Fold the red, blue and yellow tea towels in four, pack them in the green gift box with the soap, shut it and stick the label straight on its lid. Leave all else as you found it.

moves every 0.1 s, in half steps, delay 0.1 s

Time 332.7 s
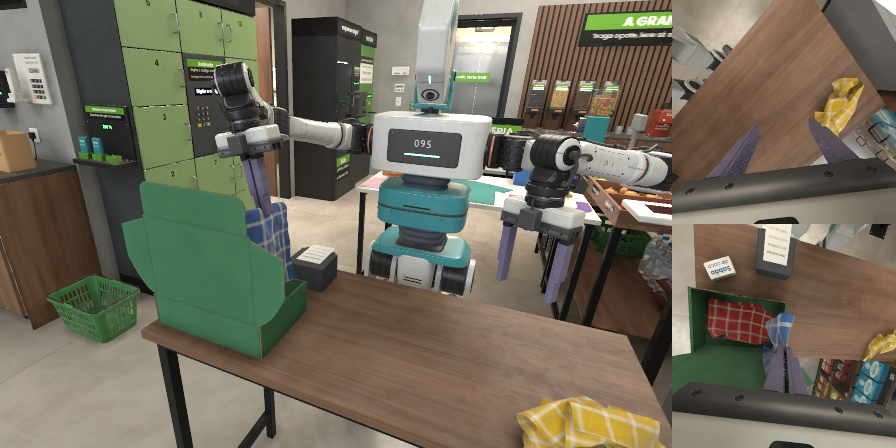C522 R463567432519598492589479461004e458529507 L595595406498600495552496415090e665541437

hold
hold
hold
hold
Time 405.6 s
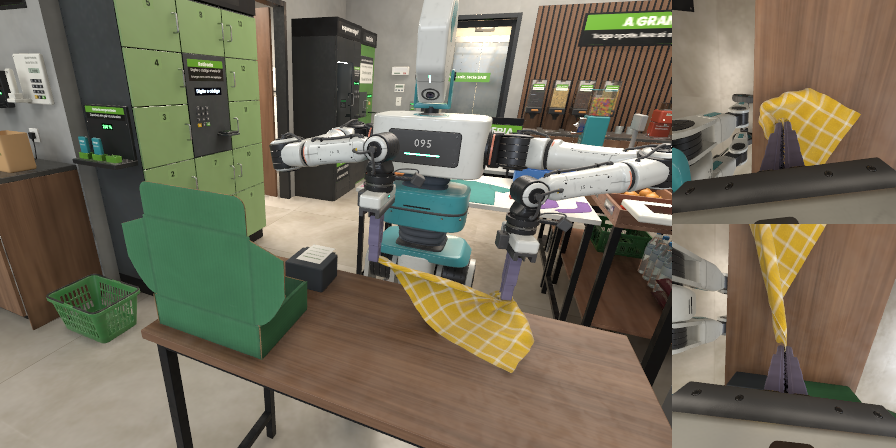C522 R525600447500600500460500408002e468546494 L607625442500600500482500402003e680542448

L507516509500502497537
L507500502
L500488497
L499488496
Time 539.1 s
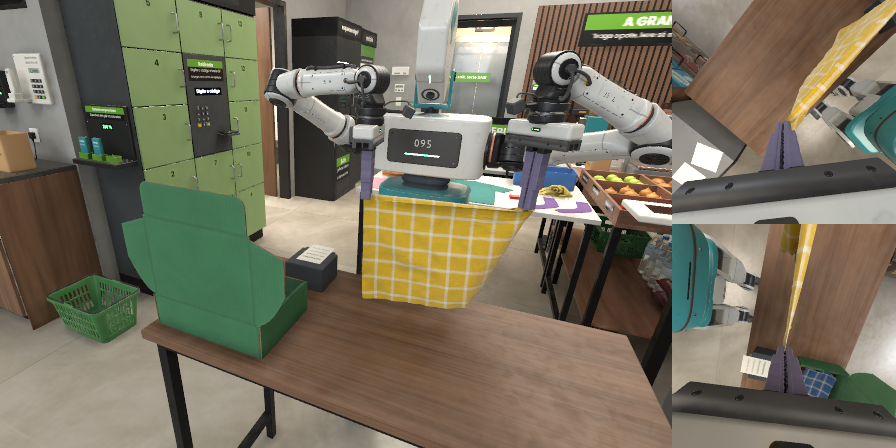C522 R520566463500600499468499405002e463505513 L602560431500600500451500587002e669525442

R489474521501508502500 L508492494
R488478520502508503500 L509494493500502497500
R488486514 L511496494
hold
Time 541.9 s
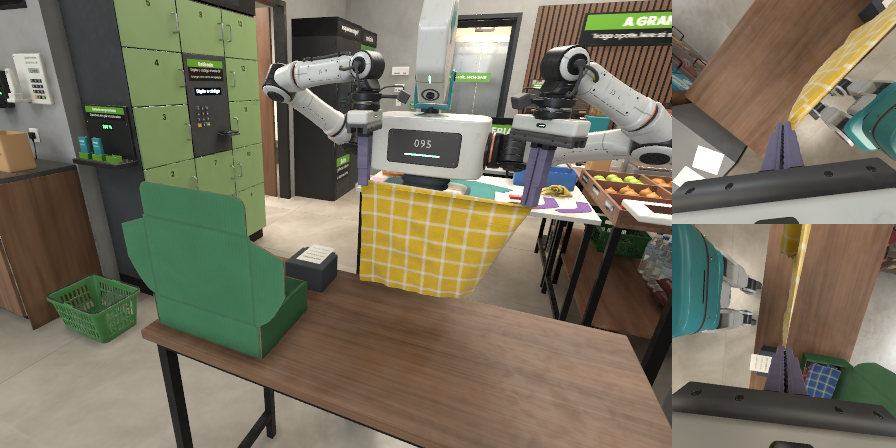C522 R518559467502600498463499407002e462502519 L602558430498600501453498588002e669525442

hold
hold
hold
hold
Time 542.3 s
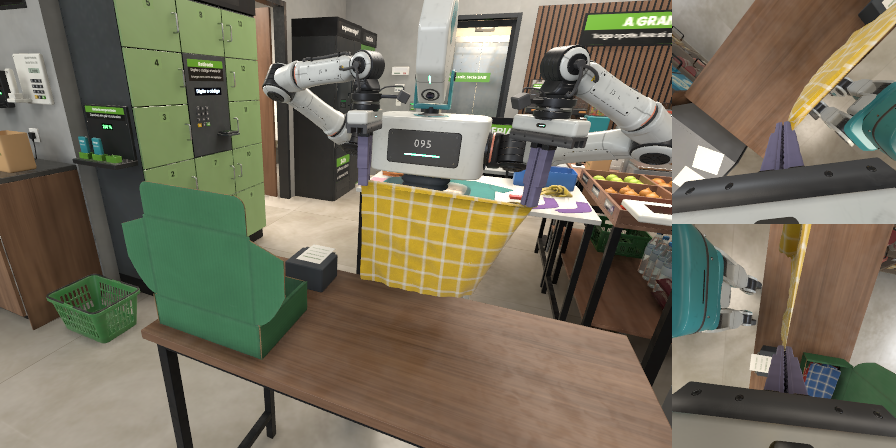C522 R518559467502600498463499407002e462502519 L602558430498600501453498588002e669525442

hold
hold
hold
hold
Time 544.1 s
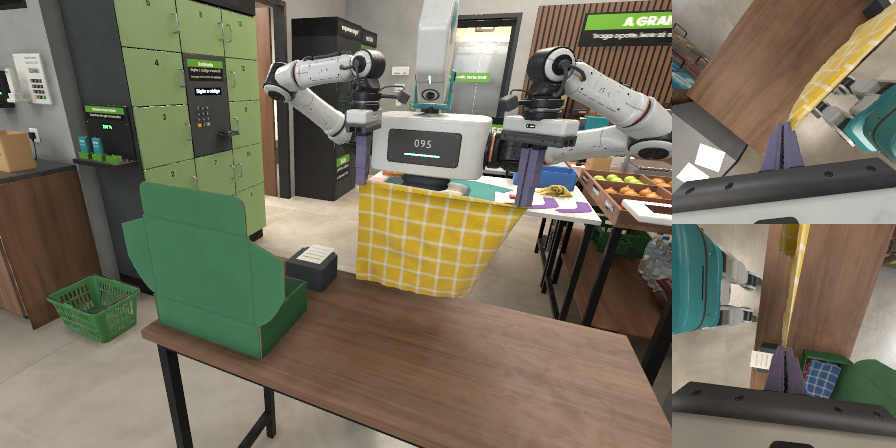C522 R517559467499600500463500407002e463502518 L600559431501600499452501588002e666522441

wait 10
R498502501502498503500 L504502502499486498500
R502506503 L505504503499474498500
R504508505501498502500 L505506503499470498500e508492507
R504506505 L504506505500468500500e509486511
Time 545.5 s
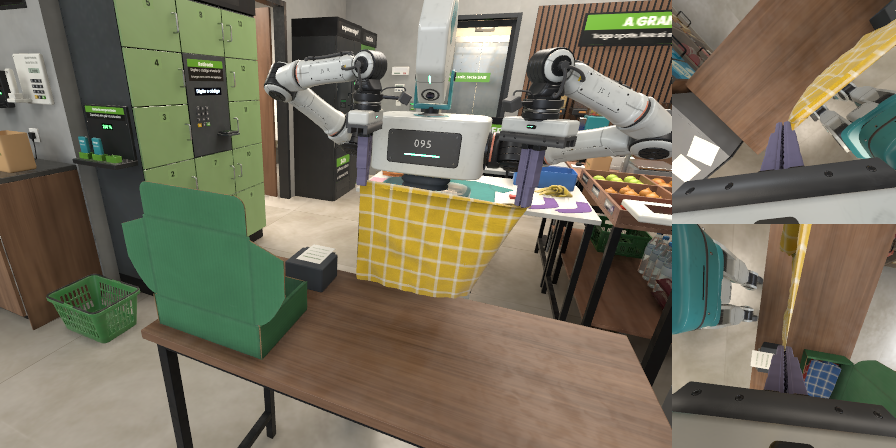C522 R518560468499600501464500407002e463501517 L600560432501600499439501580002e667522442

R504506505500498500500 L503506508500468500500
R505506503500496500500 L503506508500470500500
R507506502 L503506508500470500500
R508506504501498502500 L502506506500468500500
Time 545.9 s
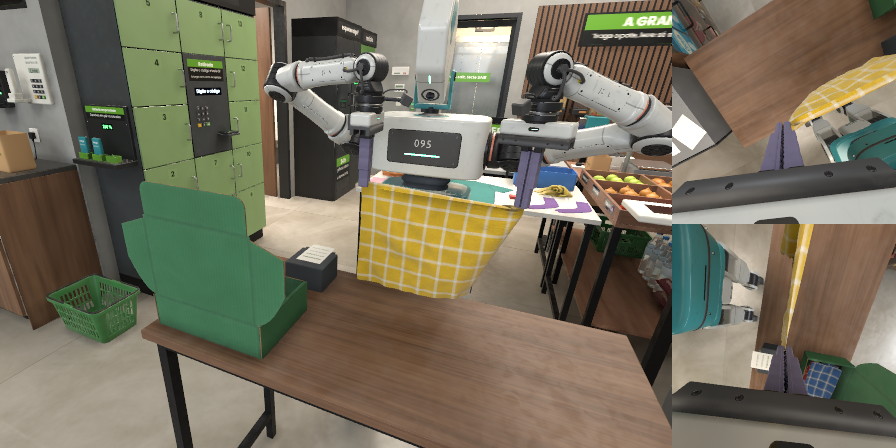C522 R519560469499600500465500406002e463502517 L600561434501600500425501566002e669521443

R507506505501498502500 L502504506500470500500
R507506505500498500500 L502506506500470500500e508494507
R507510505 L502510506498468501500
R505514503 L502514506500466500500
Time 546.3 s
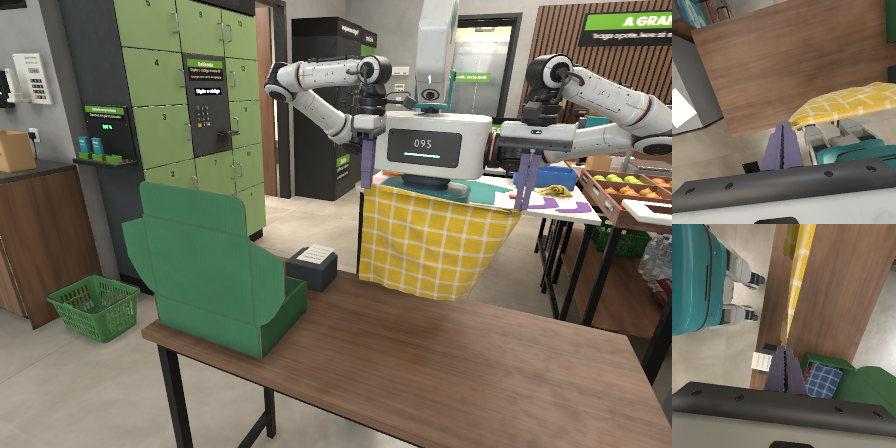C522 R521562470498600501466500406002e463502517 L601562435501600500410501543002e670520444

R505518503 L504516505500466500500
R504518505 L504516505500466500500
R504516505 L504516505500466500500
R504514505 L505516506500466500500
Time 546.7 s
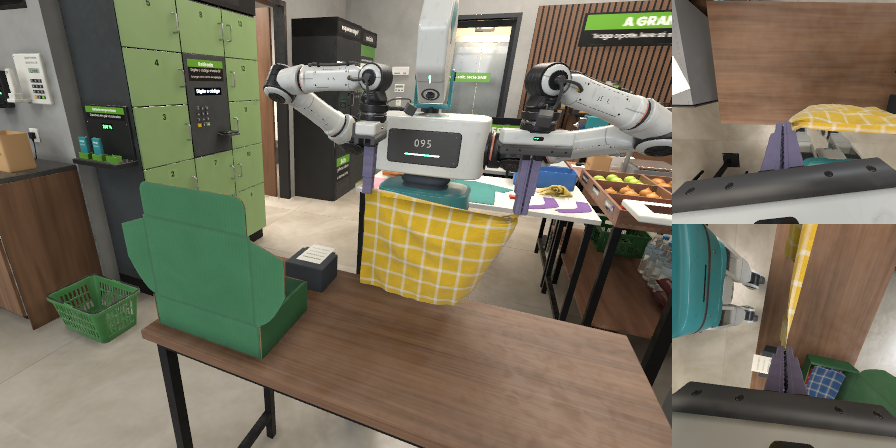C522 R522566471498600501466500406002e463503516 L602566436501600500402501518002e672522445

R504516505 L505516506500468500500
R504516505 L502516503500468500500
R499518496 L498520494500466500500
R495522484 L495522484500464500500e500500500
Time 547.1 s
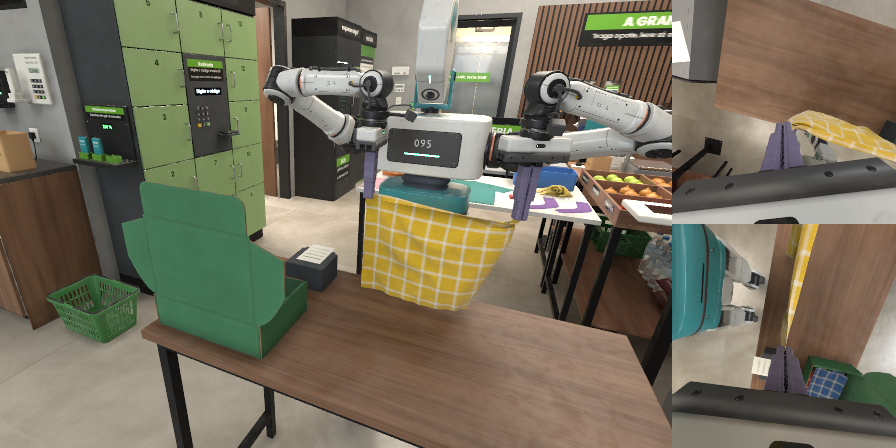C522 R522569472498600501466500406002e463504516 L602569437501600500400501496002e673523445

R493524478 L494522479500466500500e497498500
R492522481 L494520479500466500500
R492522481 L492522481498466501500
R494520482 L494520482497468500500
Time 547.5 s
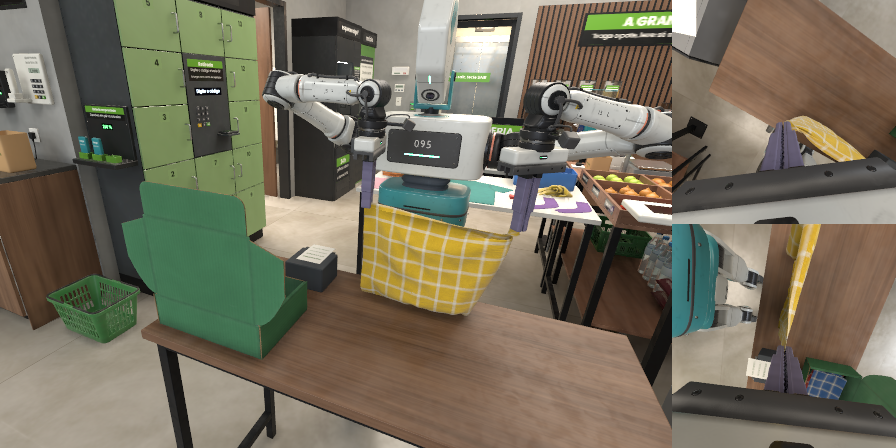C522 R520575467499600501466500406002e462507513 L600575432500600500406501466002e672524445

R496512488 L496512488499480498500
hold
hold
L501500502
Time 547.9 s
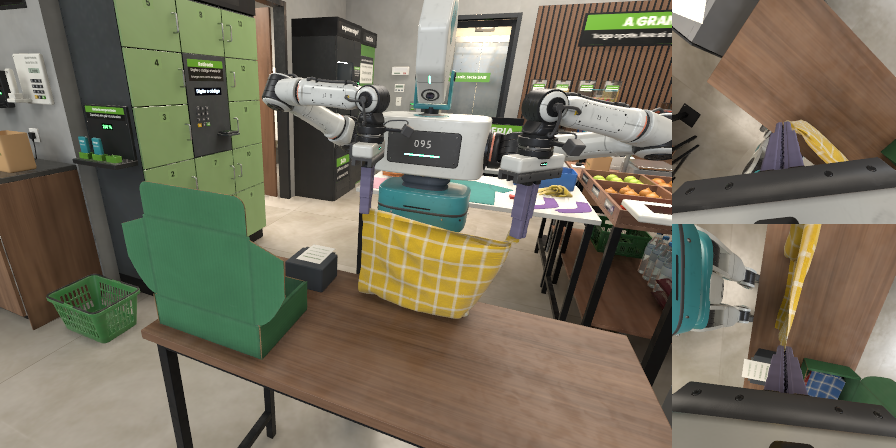C522 R520577465498600501466500406002e463508512 L600576431501600500409501458002e672524444

hold
hold
hold
hold
hold
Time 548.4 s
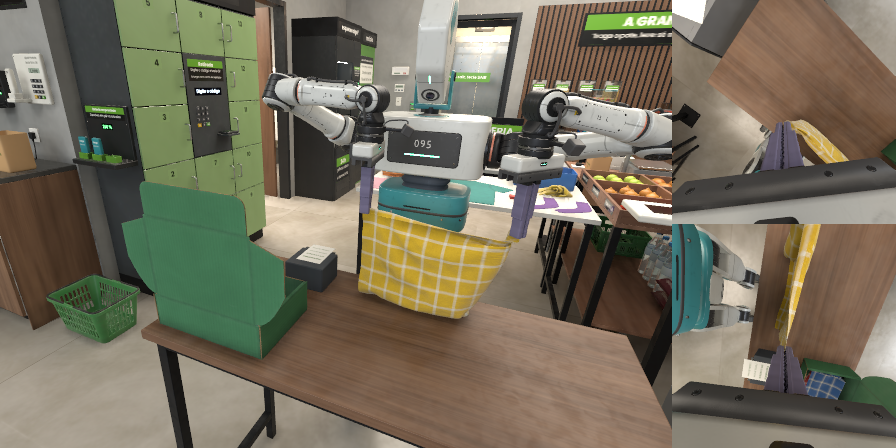C522 R520576465499600501466500406002e462508512 L600576431501600500409501458002e672524444

R496512488 L496510488498490501500
R492522476498498501500 L489520476498482501500
R491526472497498500500 L488526471498480501500
R489524473497500500500 L488526471497480502500
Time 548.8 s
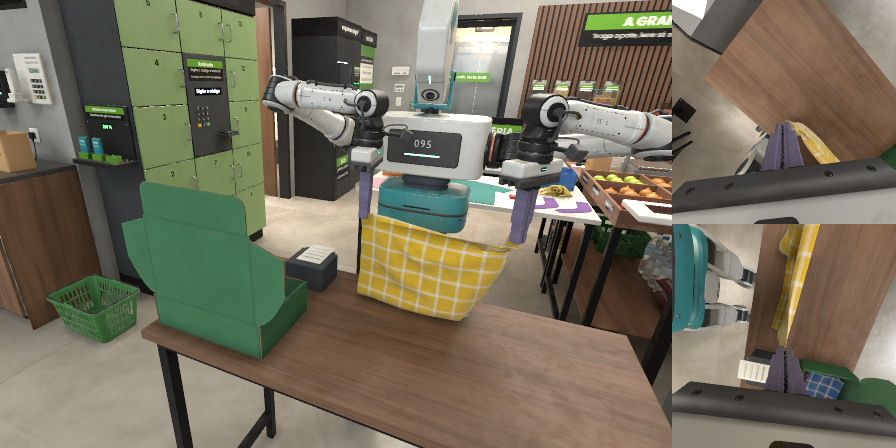C522 R519579462498600500467499406002e463509511 L599579427501600500413500450002e671524443

R489524473 L489524473497480502500
R491524472497500500500 L488524471497480502500
R491524472496500501500 L488524471497480502500
R491524472e504506492 L488524471497480502500e492498493
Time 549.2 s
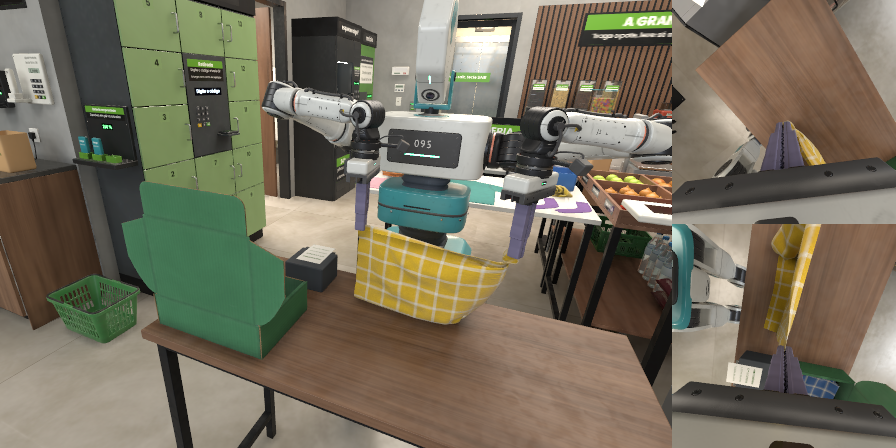C522 R516585456499600498467498406002e463513508 L596585421499600498422498438002e669526442

R491524472497500500500 L487524474497480502500
R489524473497500500500 L487524474497480502500
R489526473 L489524473500480503500
R489524470496500501500 L488524471500480503500
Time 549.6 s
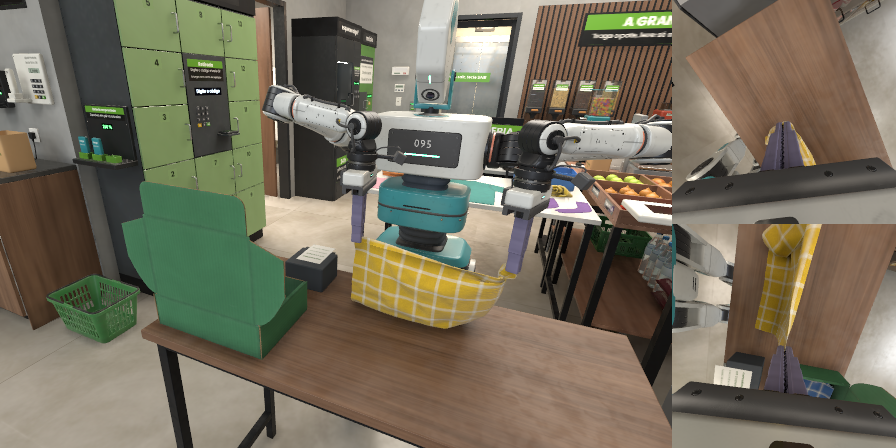C522 R514591449498600497467496406002e463516505 L593591414498600496434496425002e666527439

R489524470494500502500 L488524471497484502500
R488524471494500502500 L488524471494488502500
R488524471494500502500 L487524470494488505500
R489524470 L489524470495488504500
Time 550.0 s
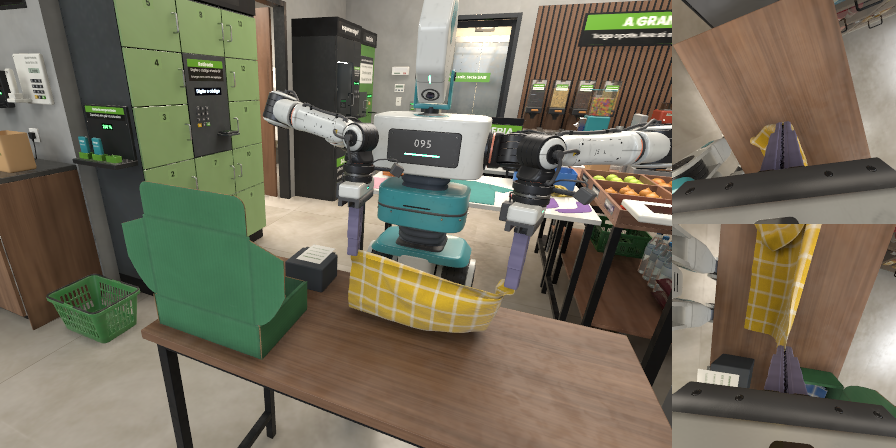C522 R512596443497600493467493406002e464519503 L590596409497600493442493419002e664528438

R489524470494500502500 L489524470495488504500
R488524471494500502500 L488524471495488504500
R488524471494500502500 L488524471495488504500
R489526470494500502500 L487524470494488502500
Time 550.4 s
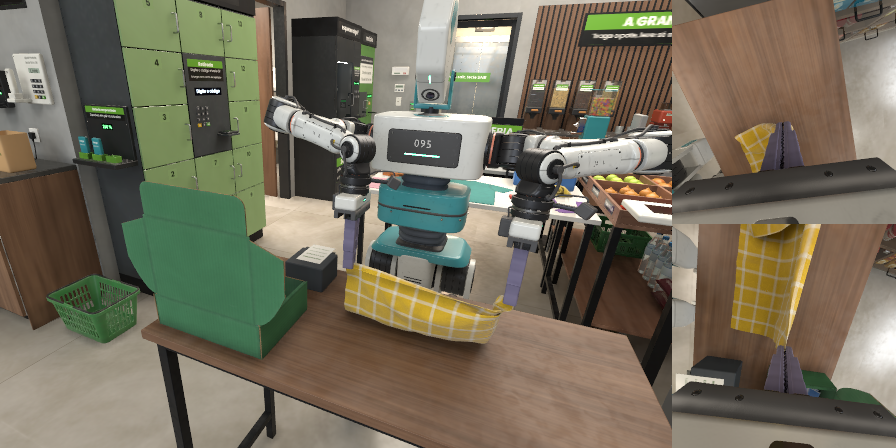C522 R509602436496599489467488406002e465523501 L587602401494599489451488414002e661531436

R488524469495500504500e509508488 L489526470495488504500e485502494
R487524470494500502500e508504491 L489524470494490505500
R489524473492500503500e505512491 L488524471494494505500
R490526475492500503500e504516492 L487526474492496503500
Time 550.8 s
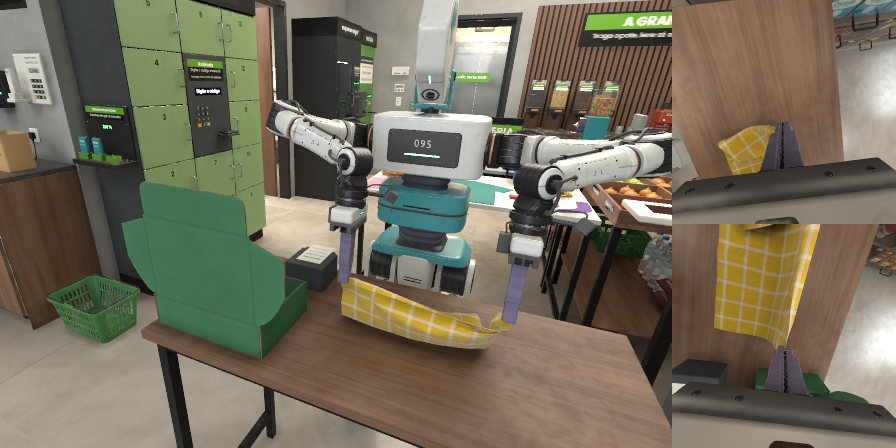C522 R506608429494599485468484407002e467525498 L585608395493599485458484411002e658532434

R489526473492500503500e504516492 L490526475492498503500
R490526475492500503500e504514492 L490524475492498503500
R490526475492500503500e505514491 L490524475492498503500
R489526473492500503500e505512493 L490526475492498503500
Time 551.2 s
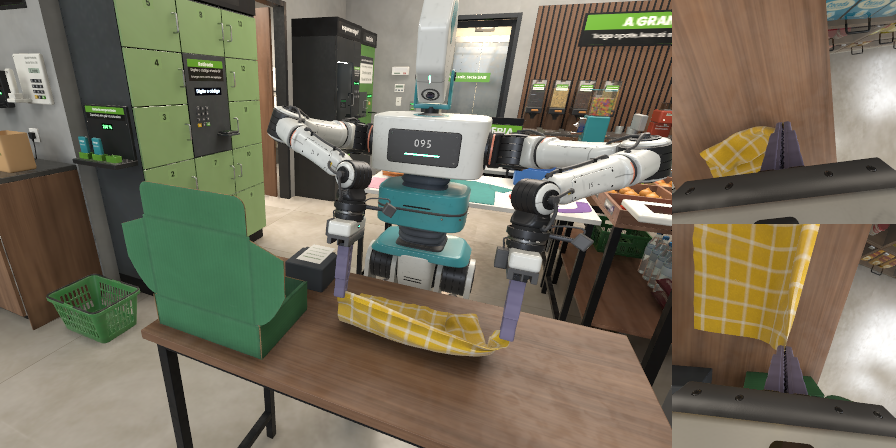C522 R504613424491598481468479408002e468528497 L583613390491598480459478411002e657534433

R490526475494500502500 L490526475494498505500
R490524475492500503500 L489526473494498505500
R490524475491500502500 L489524473492498503500
R487526474491500502500 L490524475492498503500
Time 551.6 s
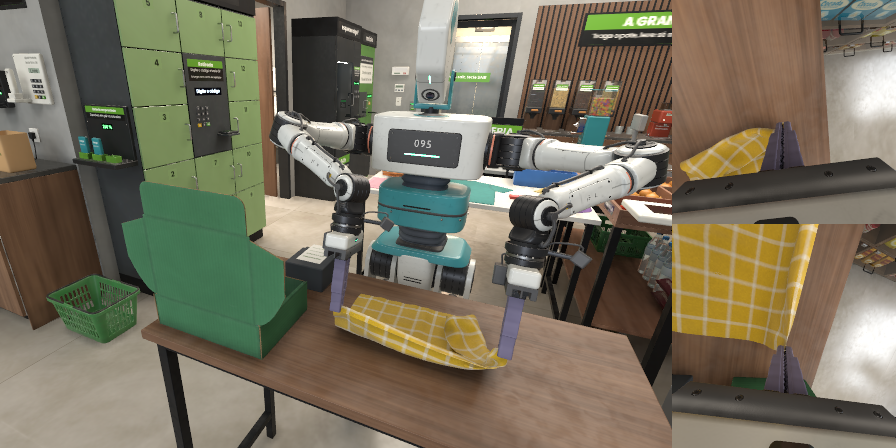C522 R502619419489596476469474409002e469531495 L581619384489596476461473412002e655537432

R489526476492500503500 L490524477492500503500
R491526479492500503500 L491526479492500503500
R491524479492500503500 L491526479492500503500
R491524479492500503500 L491526479492500503500
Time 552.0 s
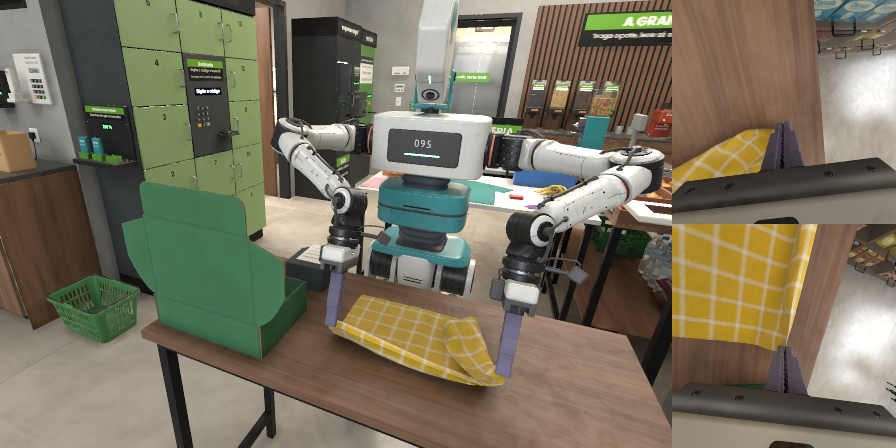C522 R499625413487594470469467411002e470536493 L578625378486594470462467413002e652541431

R492524481492500503500 L491524479492500503500
R492524481492500503500 L490524480492500503500
R491524479492500503500e508512494 L491524479492500503500
R491524482492500503500e506512495 L492524481492500503500
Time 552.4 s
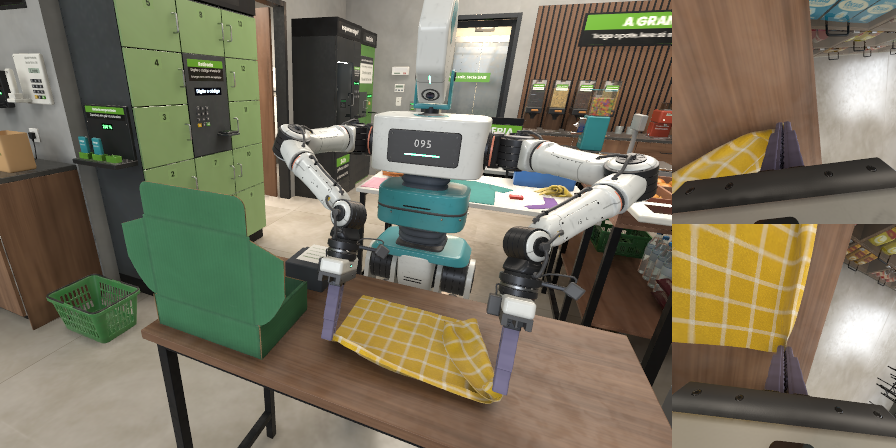C522 R498631408485592465470462413002e472539491 L576630374484592465463462415002e650544430

R496514488e505508496 L496514488
Re503502498
hold
hold
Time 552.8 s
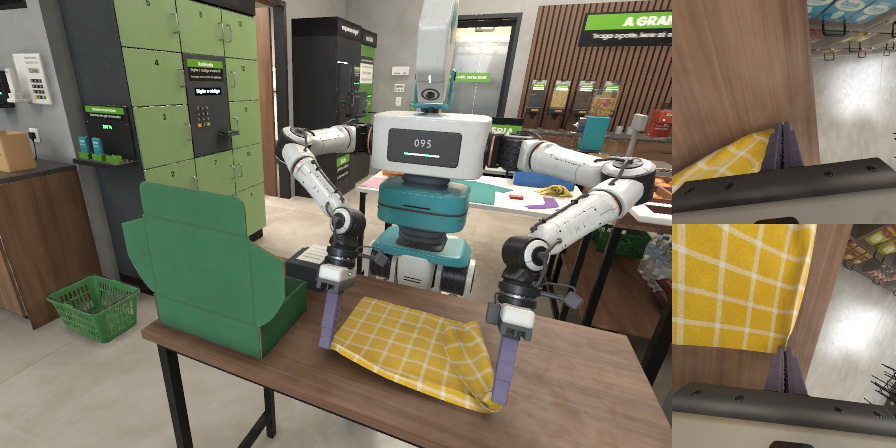C522 R497633407484592463470460413002e473541491 L576632372483591463464459416002e649545430

hold
hold
L501510494506500495500
L503518490512498493500
L501520489515498493500
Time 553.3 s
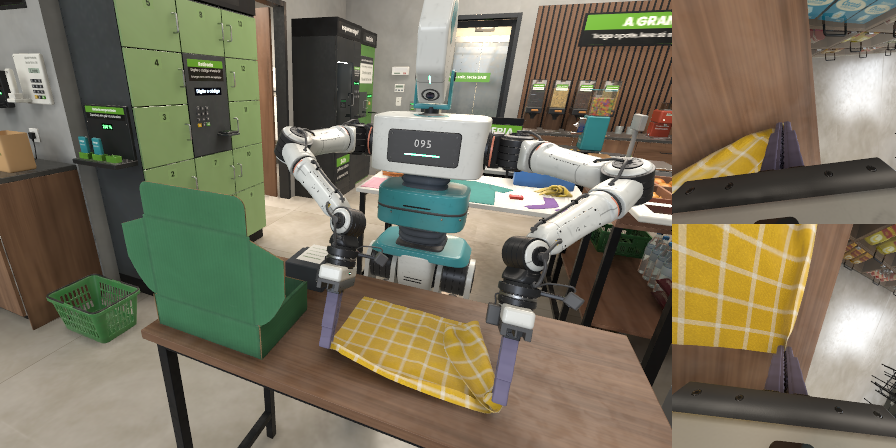C522 R497632407484592463470460413002e473540491 L576634371485593466463463415002e646546429

L503518490515500493522
L502512493511500494500
L502506499508500497534
L504496499504496499500
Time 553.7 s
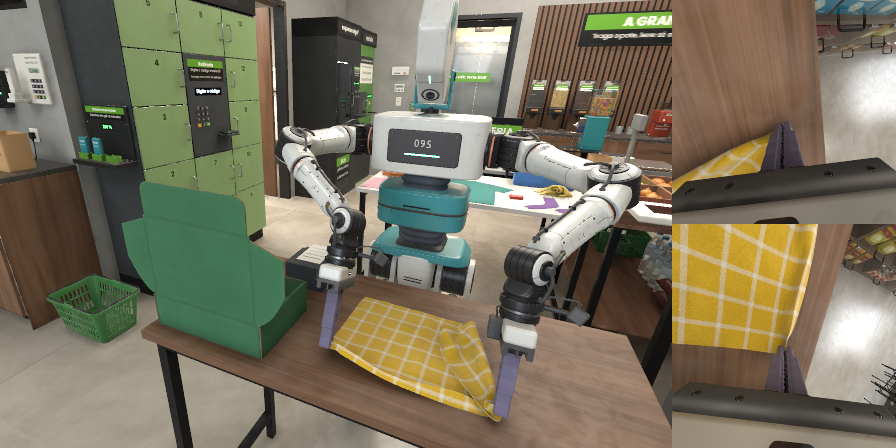C522 R497632407484592463470460413002e473540491 L576637370489596475462473412002e641547428

L507488499504492499500e497486500
L507478499504484502500
L507472502505478503500
L508472504507474502500
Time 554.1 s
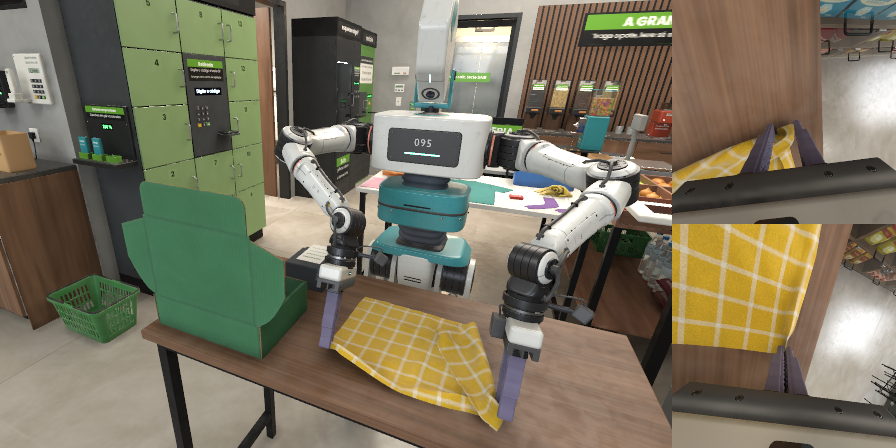C522 R497632407484592463470460413002e473540491 L577634370491597478468476408036e640545428

R500500500 L508470504505474503503
L508470504505476503500
L508470504507474502500
L507470505507474502500
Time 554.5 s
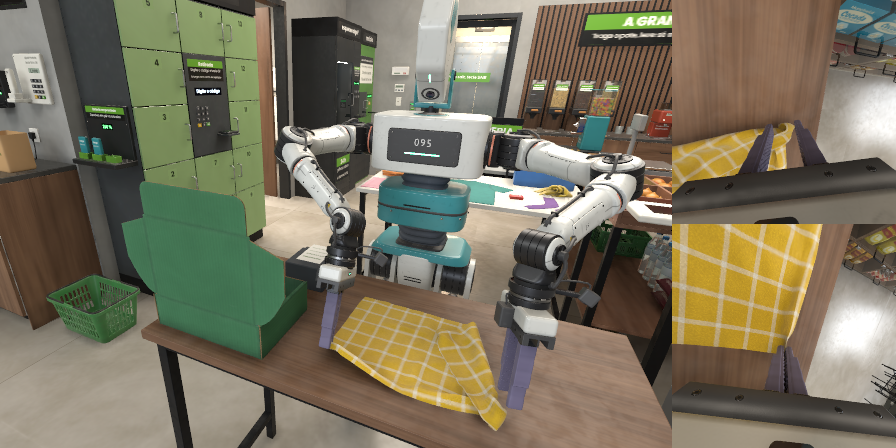C522 R497633407484592463470460413002e473540491 L579628371492598481487480403039e642543428

L507472505505474503500
L509478508505472503500
L507482512505470503500
L505486513504468502500e504486502
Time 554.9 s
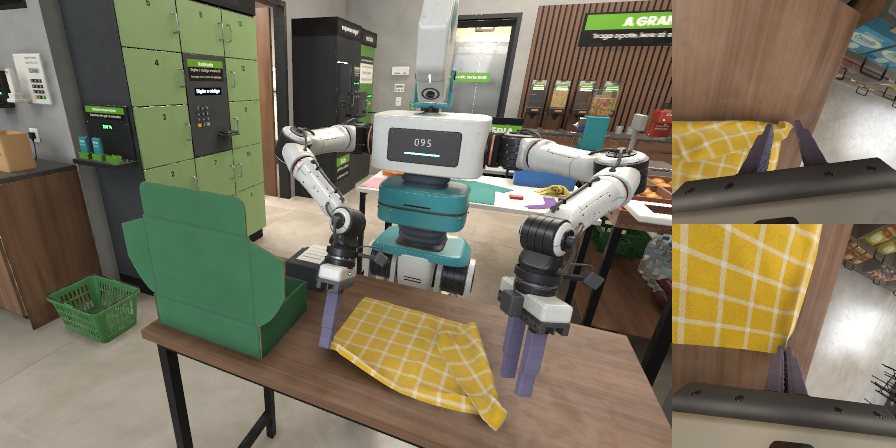C522 R497632407484592463470460413002e473540491 L581621372494598484511485402039e644540429

L505486513504468502500e505482503
L505486513504468502500
L508486514505468503500
L507486515505468503500
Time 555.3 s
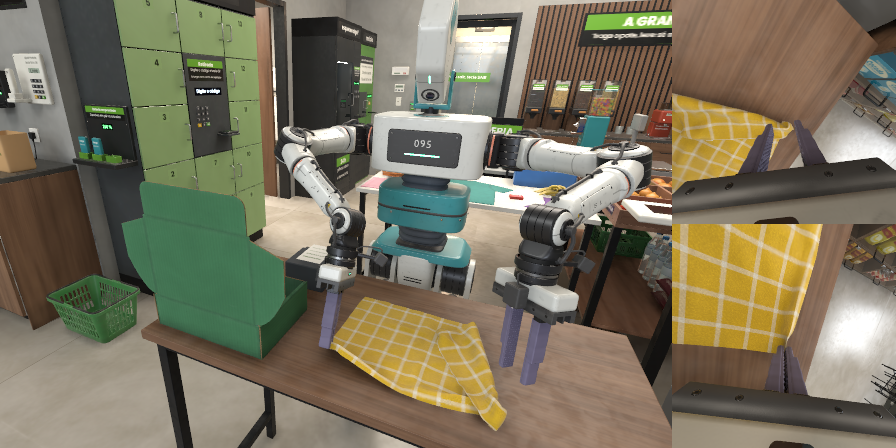C522 R497633407484592463470460413002e473541491 L582618375496599485533487406039e644537429

L505486513504468502500
L505484513504468502500
L505484513504468502500
L507484512504468502500
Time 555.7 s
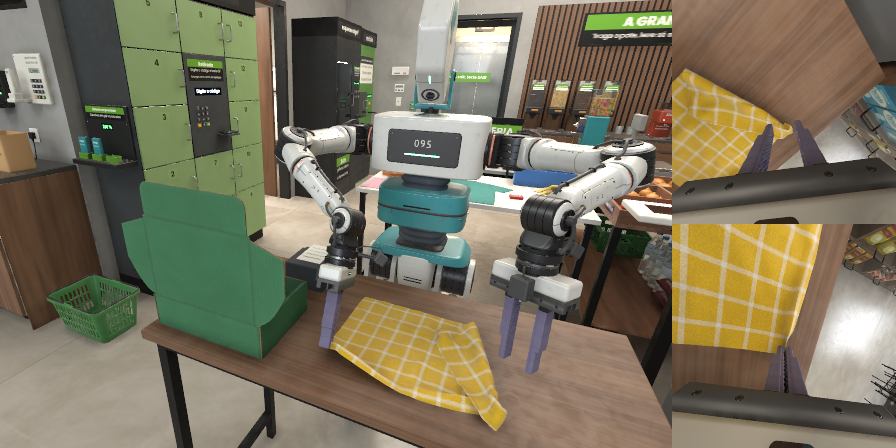C522 R497632407484592463470460413002e473540491 L583615378497599487555491417039e646536429

L505486513505468503500
L505486516505468503500
L507486515504468502500
L505486513504468502500e505486503
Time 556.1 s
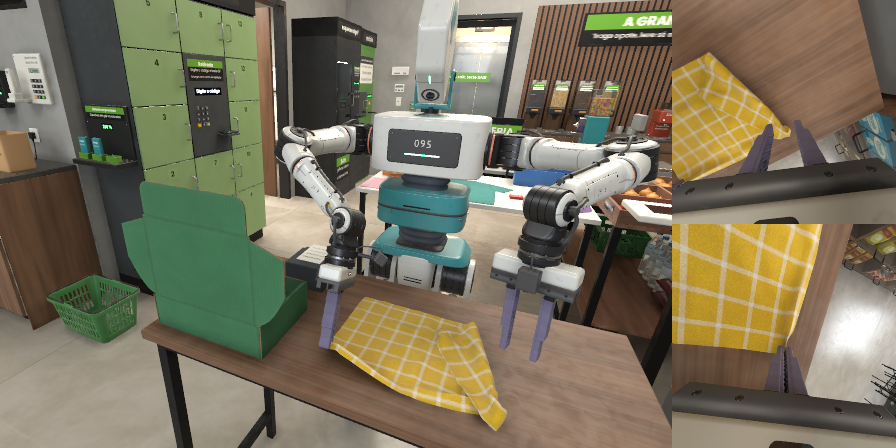C522 R497632407484592463470460413002e473540491 L585612381497599490574495433039e648535430

L505486513505468503500
L505484513505468503500
L505486513504472502500
L503492508501482502500
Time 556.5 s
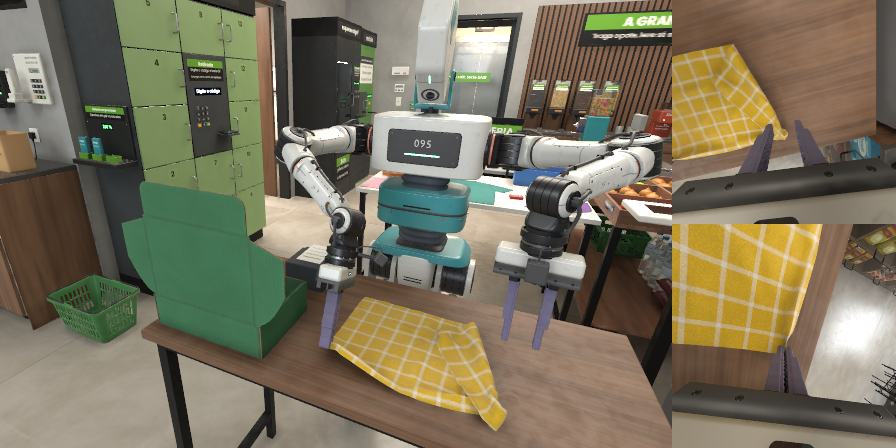C522 R497632407484592463470460413002e473540491 L586608384497600493589499454039e650532431

hold
L500500500
hold
R500500500500500500510 L498500501500502500500
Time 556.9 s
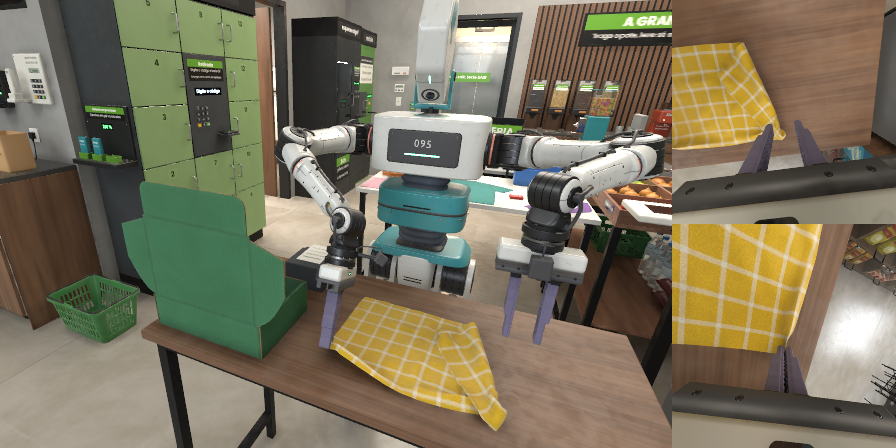C522 R497632407484592463470460413002e473540491 L587607385497600493592500461039e651532431

R499504498500500500506 L496502508502506499500
R498506497500500500511 L494504518502512499500
R499506498 L492506522502514499500
R500506497500500500513 L492506522502514499500
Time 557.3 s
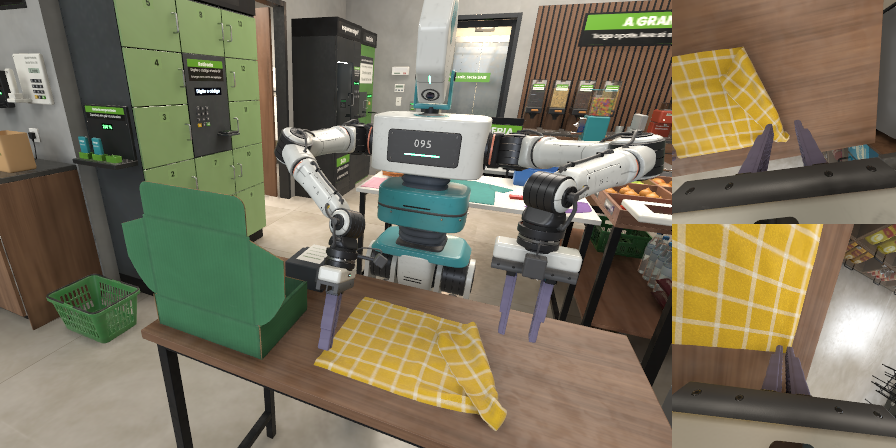C522 R497633406484592463470460413007e473541491 L586608388497600494589500455039e651532431

R499506496 L492506522502514499500
R498506497500500500519 L492506522502514499503
R499506498 L492506522502514499500
R500504497500500500503 L492506522502514499500
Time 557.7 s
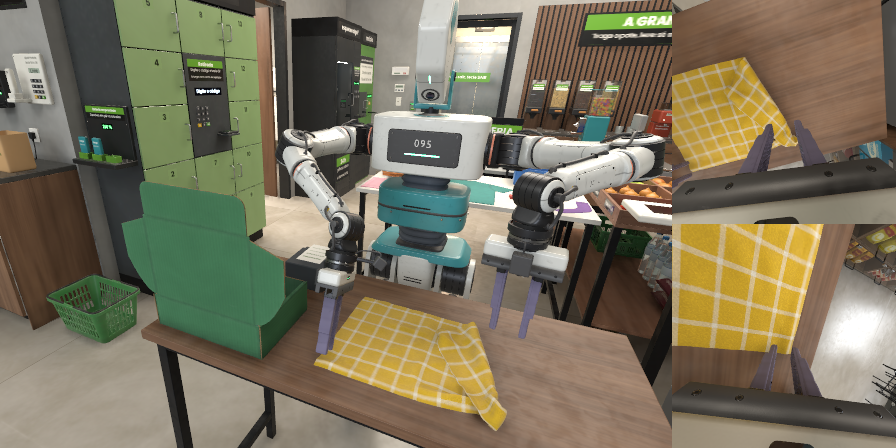C522 R496635406484592464470460413026e473542490 L584609393498600495584499446039e651533431

R502492499502500499500 L492506522502516499500
R501476502503500498500 L489508521500518500500
R500468503503500498500 L489508521500518500500
R501468502505500496505 L489508521502518499500e494492499
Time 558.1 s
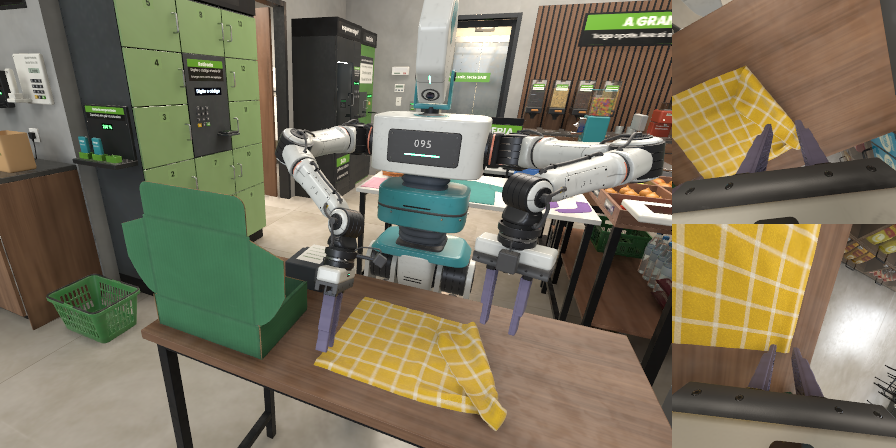C522 R497632406485592465470462413029e473541490 L581611398498600496576499435042e651533431

R500468500506500498500 L489508521502518499500e490494497
R502468506504500499500 L487506523502518499500
R512472531508500497500 L487512525502520499500
R523478558512500496503e482472516 L485514530502522499500
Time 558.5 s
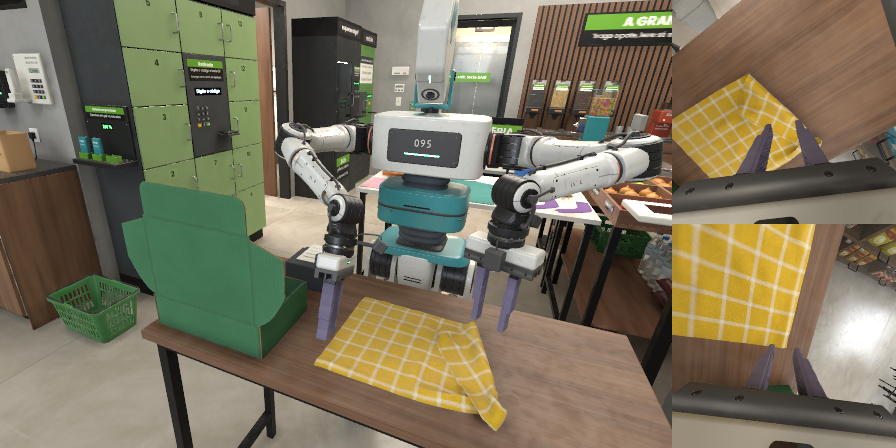C522 R497625407487594468469466411034e473538491 L579612403499600497567499425042e649533431

R530478571512498496500e480466520 L483516534502524499500
R531478572513498495500 L483518534502524499500
R528480572513500495500 L483518531503524498500
R528478572513500495503 L482516529503524498500
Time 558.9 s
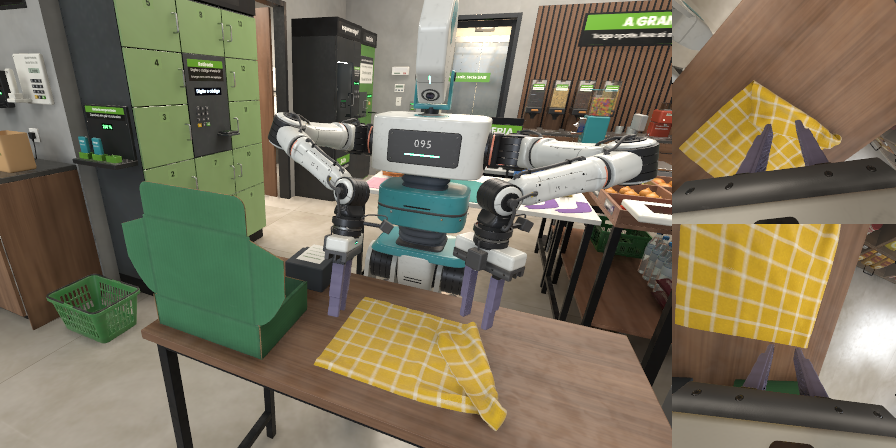C522 R504620423491597477469475408037e468532495 L575616410499600498552499414042e647534430

R530478571513498495500 L482516532502524499500
R531482569513498495500e490478516 L485516532502522499500
R532500567513500495500 L487518528503518500500
R529516563512500496500 L487520523501516502500
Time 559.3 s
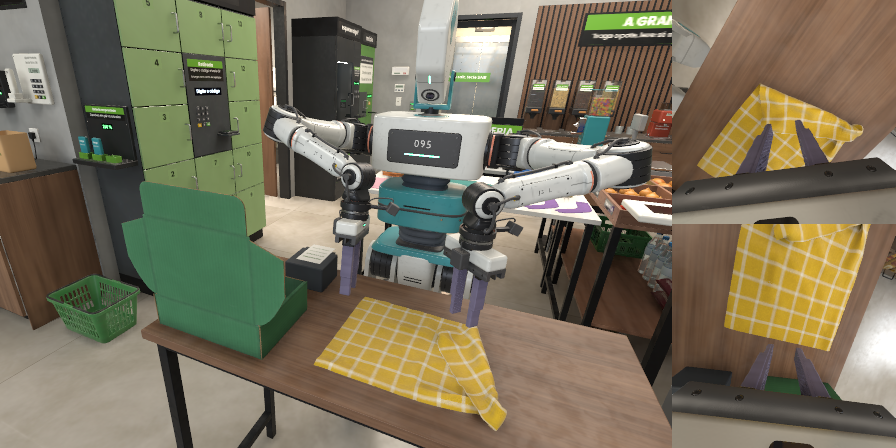C522 R510616438495599486469485406040e464528500 L572620417501600500536500407042e644536429

R530526561510498497500 L488522520500516500500
R530528561510498497500 L489522521500514500500
R530526561509498495500 L489520521500514500500
R531526559509500495500e499506498 L489520521500514500500e489502499
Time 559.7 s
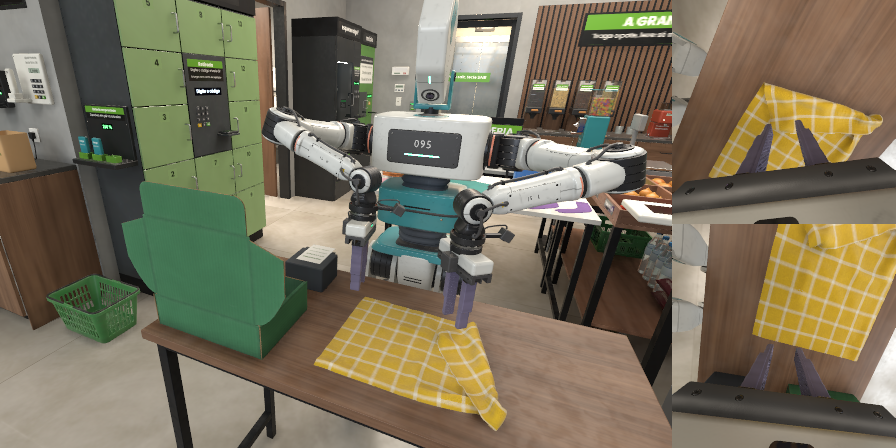C522 R517621452497600493470493405040e463529500 L569625421500600500525500403042e641538428

R532526561509500495500 L489520521500514500500e488504497
R530524558508498497500 L490518520500514500500e490506497
R517514535 L493512513e489504499
R506504511
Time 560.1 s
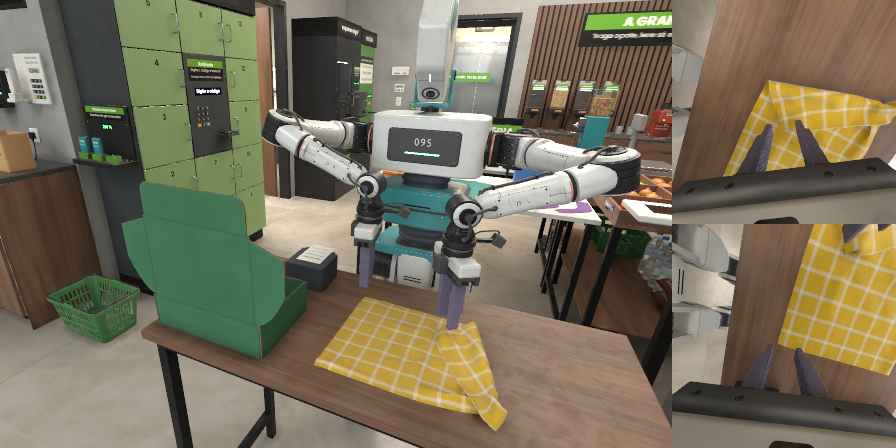C522 R523626465500600499470499405040e463530500 L567629426500600500515500401042e638539428

hold
hold
R500512497502498499500 L499510498
R500522497503496500500 L499520498
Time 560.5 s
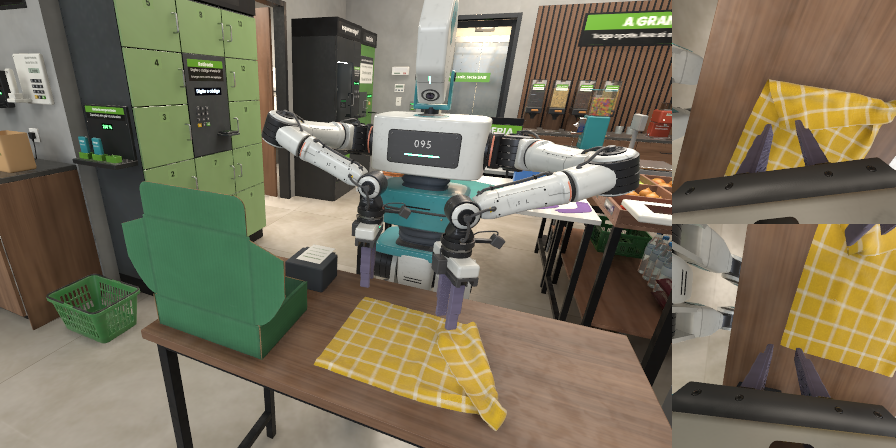C522 R524627465500600499470499404040e463531500 L566629426500600500515500401042e638539427

R500526497 L499522498
R502526496500496500500 L499520496
R502526496500496500500 L498522497
R500524497500496500500 L499522498
